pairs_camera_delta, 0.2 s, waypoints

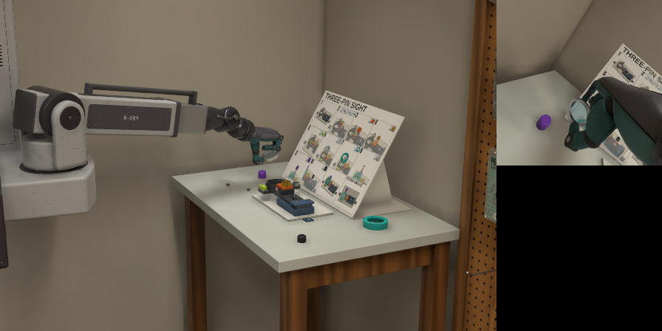R 69 -25 2480, 28 83 49, 79 -49 38, 23, tips 17 18 106, 16 79 106, 7 32 69, -7 29 64, -17 31 57. Base. Camera 733, 0 -96 -28

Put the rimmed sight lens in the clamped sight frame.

position x=+5 y=+11 z=-57 rotation rx=-2.5 ry=+1.6 rz=+3.5 grip=-16 thumb thumb_x=+0 thumb_y=+5 thumb_z=-1 index index_x=+1 index_y=-5 index_z=-1 middle middle_x=+0 middle_y=+0 middle_z=+0 ring ring_x=+0 ring_y=+0 ring_z=-1 little little_x=+0 little_y=+0 little_z=+1 | base forward=+0 left=+0 turn_left=+0.0
